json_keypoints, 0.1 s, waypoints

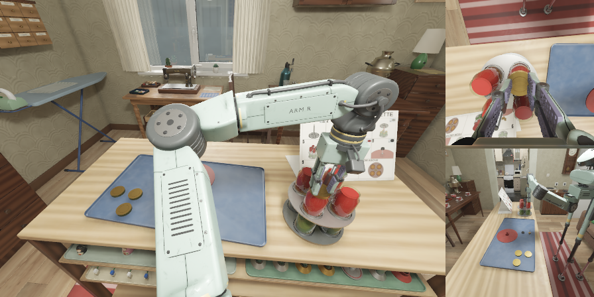R 595 -237 209, 0 0 -100, 10 100 0, 30. Base. Camera 244 7 559, 82 6 -57, 7 -100 0
{"arm": {"points": [595.0, -237.3, 329.2, 592.6, -262.2, 209.2, 597.4, -212.7, 209.1]}, "base": [0.0, 0.0, 0.000]}

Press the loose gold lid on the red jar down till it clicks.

{"arm": {"points": [595.7, -237.2, 318.2, 593.7, -262.2, 198.2, 598.2, -212.6, 198.1]}, "base": [0.0, 0.1, 0.000]}
